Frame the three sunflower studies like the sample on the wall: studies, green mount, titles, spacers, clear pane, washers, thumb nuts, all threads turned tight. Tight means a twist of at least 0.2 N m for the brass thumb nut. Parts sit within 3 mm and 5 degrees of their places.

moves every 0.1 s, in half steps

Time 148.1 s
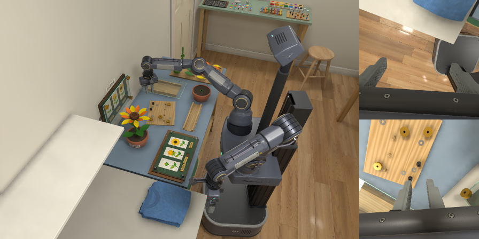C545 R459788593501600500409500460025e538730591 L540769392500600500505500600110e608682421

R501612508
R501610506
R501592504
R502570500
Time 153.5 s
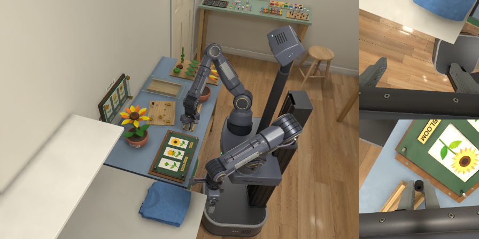C545 R527811532500600500409500460015e555704587 L540769392500600500505500600110e608682421

R559498447
R543498463
R523498481
hold
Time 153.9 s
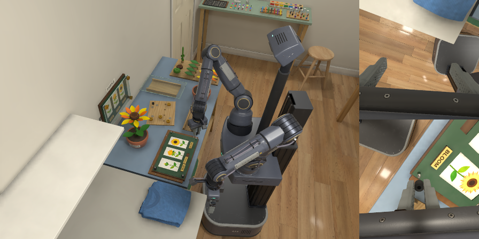C545 R536811523500600500409500460015e553703582 L540769392500600500505500600110e608682421

hold
hold
hold
hold
R502508502
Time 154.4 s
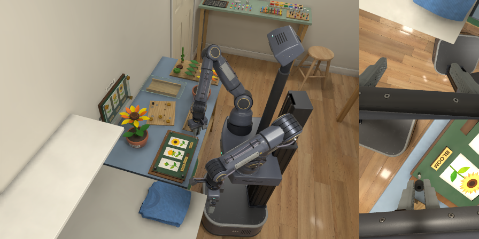C545 R536811523500600500409500460015e553703582 L540769392500600500505500600110e608682421

R502518502
R502524500
R502524500
R502522500
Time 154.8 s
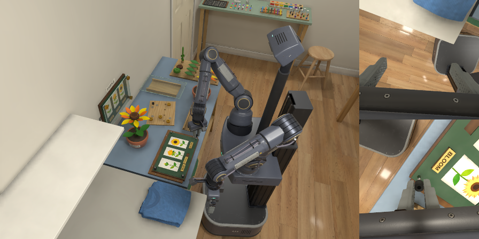C545 R536816523500600500408500460015e550705581 L540769392500600500505500600110e608682421

R502518500
R502520500
R502522502
R502526500
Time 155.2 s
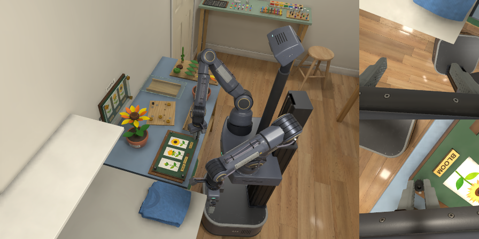C545 R536821523500600500409500460015e547707579 L540769392500600500505500600110e608682421

R502524500
R500514500
hold
R502498502
hold
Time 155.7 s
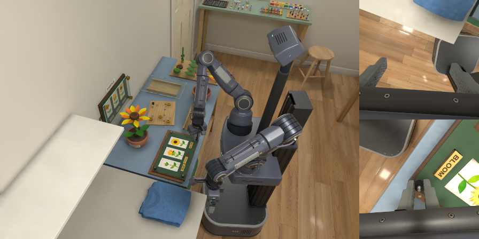C545 R536823523500600500409500460015e545709578 L540769392500600500505500600110e608682421

hold
hold
R500500502
hold
hold
hold
R502500502500500500510
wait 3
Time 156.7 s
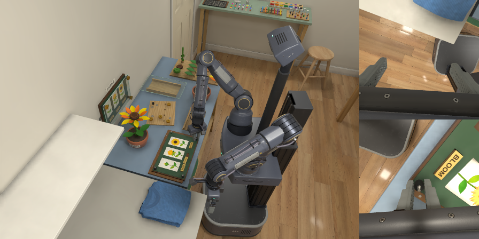C545 R536823524500600500409500460024e545710578 L540769392500600500505500600110e608682421

hold
hold
R502488500
R502470500
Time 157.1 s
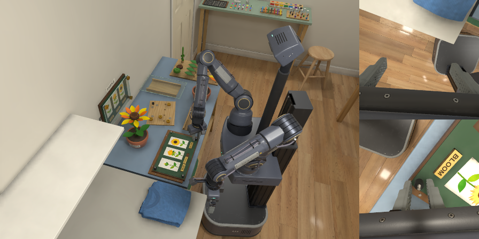C545 R536822524500600500409500460025e545709579 L540769392500600500505500600110e608682421

R493456511
R474454531
R455464555500502500500
R441482573500504500500
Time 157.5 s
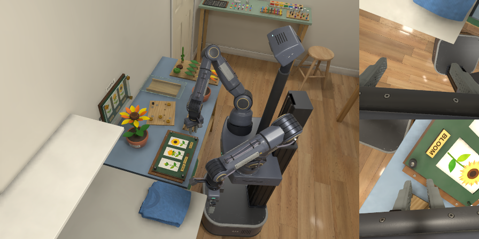C545 R529814531500600500408500460025e553705585 L540769392500600500505500600110e608682421

R434496580
R431500584500504500500e514520546
R431500582e511522542
R434500580e508522533
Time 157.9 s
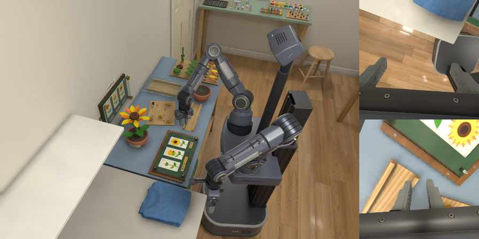C545 R514814549501600499407500462025e557708594 L540769392500600500505500600110e608682421

R434500580502502502500e502524529
R431500582502504500500
R429500584
R431500582500504502500
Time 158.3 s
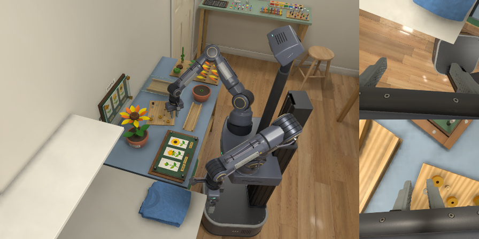C545 R500814566501600500407501464025e556714600 L540769392500600500505500600110e608682421

R434500580
R433500582
R432500580502502500500
R431500582502504500500
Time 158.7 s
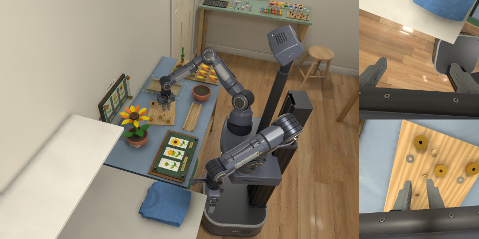C545 R485814583500600500406500466025e554721603 L540769392500600500505500600110e608682421

R429500582
R431500584500504502500
R434500580
R434502580502504502500
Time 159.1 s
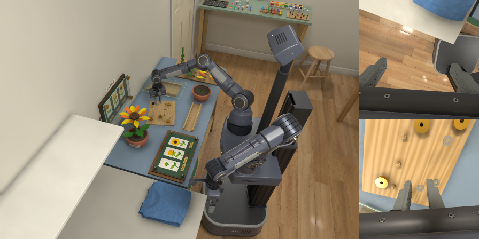C545 R471815600500600499405500468025e547732603 L540769392500600500505500600110e608682421

R441504565
R453508551502502500500
R474508531
R490504513
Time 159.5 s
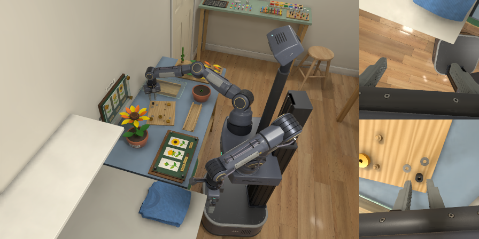C545 R462817610501600500405501469025e539743599 L540769392500600500505500600110e608682421

hold
hold
hold
hold
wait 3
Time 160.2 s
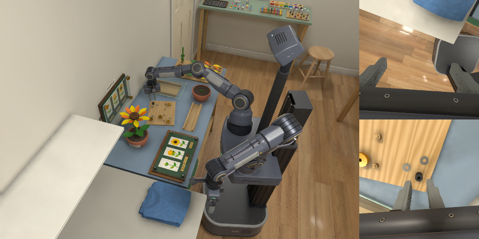C545 R462817610500600500405500469025e539743599 L540769392500600500505500600110e608682421

R502520500
R502542500
R502548500
R502534500
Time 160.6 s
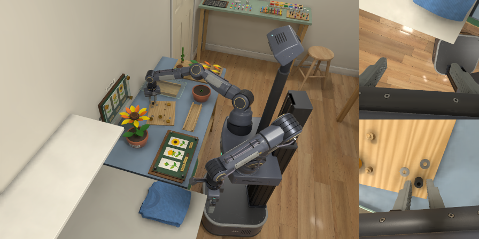C545 R462823610500600500405501469025e538746599 L540769392500600500505500600110e608682421

R502518498
R502506498
hold
R502498500500500500492
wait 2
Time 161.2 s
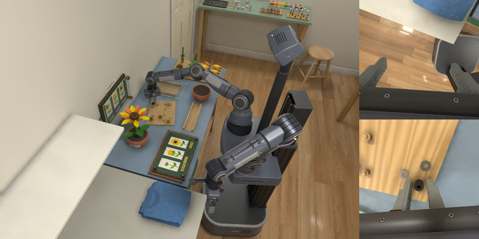C545 R462826610500600500405501469025e537748599 L540769392500600500505500600110e608682421

hold
R502498500500500502492
hold
R502498500500500500494
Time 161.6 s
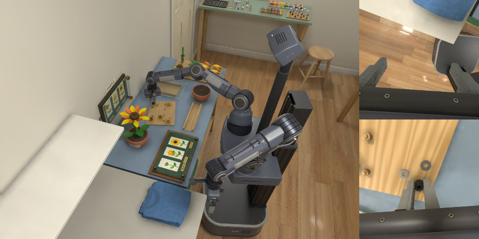C545 R462826610500600500405500469015e538747599 L540769392500600500505500600110e608682421

hold
R502498498500500500494
hold
hold
hold
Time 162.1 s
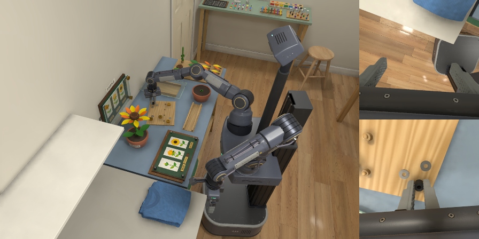C545 R462826610500600500405500469014e538747599 L540769392500600500505500600110e608682421

R502476500
R502452496e506482503
R511436477
R524436455
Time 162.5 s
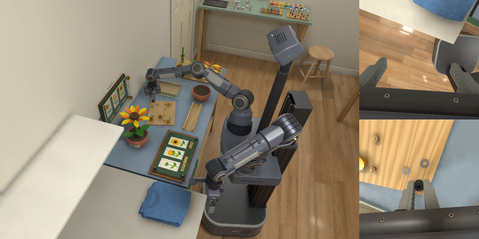C545 R463818608500600500405500469014e540743600 L540769392500600500505500600110e608682421

R535454428
R544476407
R549492397
R549496397
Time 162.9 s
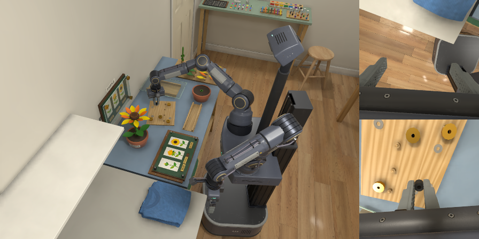C545 R471812591500600501405500469014e545729600 L540769392500600500505500600110e608682421

R549498397
R549496397e508468485
R549496397e504474482
R549496399
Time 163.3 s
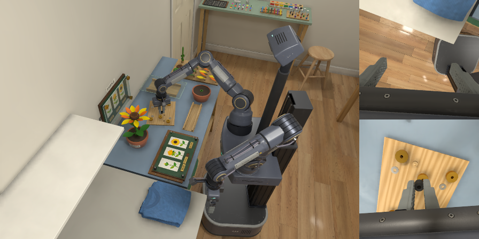C545 R481812569500600501405500469014e547722597 L540769392500600500505500600110e608682421

R549496399
R549496399
R547498401
R544498409
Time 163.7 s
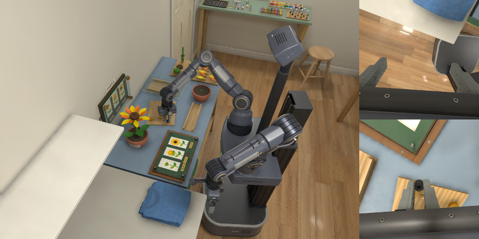C545 R490811549500600501405500469014e546716590 L540769392500600500505500600110e608683421

R535498428
R524496451
R513498473
hold
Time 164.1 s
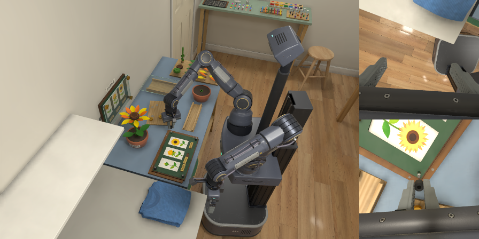C545 R496811537500600500405500469014e544714585 L540769392500600500505500600110e608683421

hold
R502498502
hold
hold
R502508500
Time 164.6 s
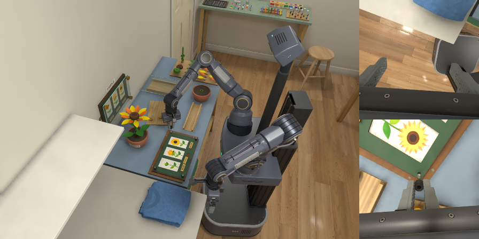C545 R496811537500600500405500469014e545714585 L540769392500600500505500600110e608683421

R502518500e489516505
R502524500
R502524500
R502522500
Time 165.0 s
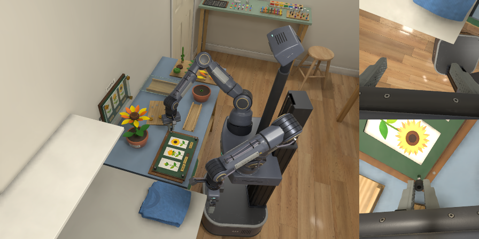C545 R496816537500600500405500469014e542717586 L540769392500600500505500600110e608682421

R502518500
R502520502
R502524502
R502524500
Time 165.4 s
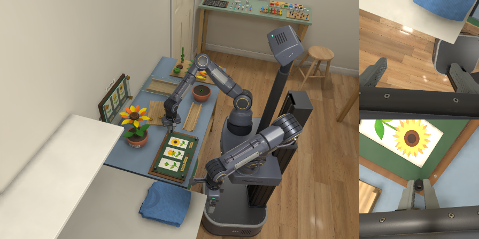C545 R496821537500600500405500469014e541719585 L540769392500600500505500600110e608682421

R502522500
R502514500
hold
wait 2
R502498500500500500511
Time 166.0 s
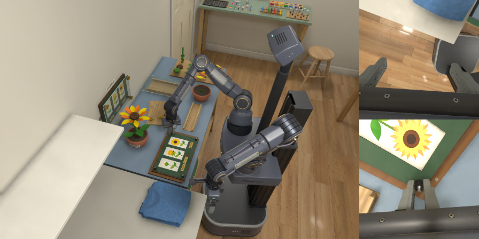C545 R496823537500600500405500469014e539721585 L540769392500600500505500600110e608682421

hold
hold
hold
hold
hold
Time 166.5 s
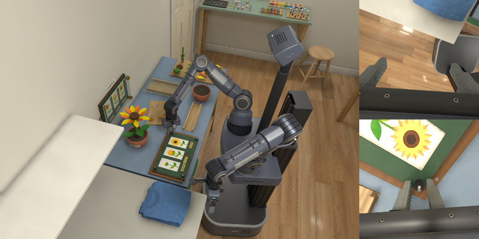C545 R496823537500600500405500469025e539721585 L540769392500600500505500600110e608682421

R502488502
R502468502
R508454487500504500500
R517454460500514500500
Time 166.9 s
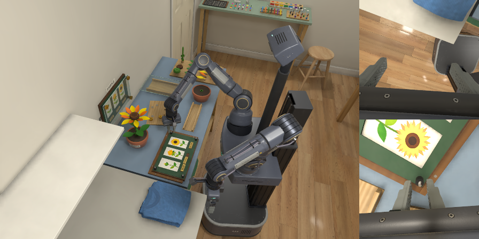C545 R496818536500600500404500470025e541718585 L540769392500600500505500600110e608682421

R528466433500522500500
R537484414500528500500
R542496402500532500500
R545500399500534500500e480496435
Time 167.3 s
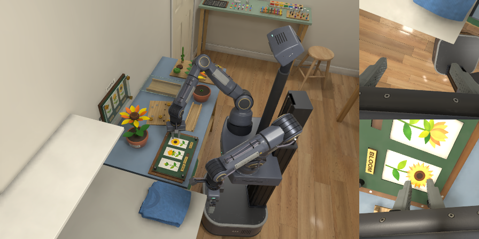C545 R504814516500600501400500492025e540713574 L540769392500600500505500600110e608682421

R544500403500534500500
R545500401498534500500
R543502399498534500500
R542502402500534500500
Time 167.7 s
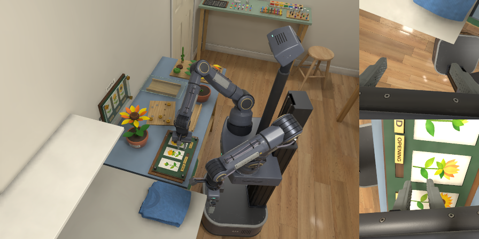C545 R512814498500600500401500514025e536713559 L540769392500600500505500600110e608683421

R537504414500530500500
R528506435500522500500
R519506460498514500500
hold
